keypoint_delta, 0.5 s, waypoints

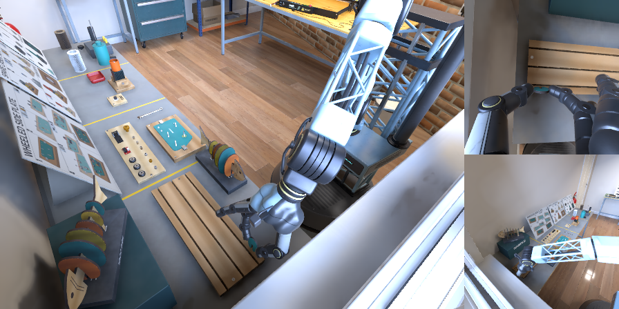R 69 596 293, -34 93 -16, -61 -9 79, 26, tips 0 -27 175, 30 107 170, 0 23 177, -30 106 171. Camera 1439, 2 71 71, 100 -2 0

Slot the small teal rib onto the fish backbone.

R458409596519500492521503453t500517494i500492505m500474489r500495503
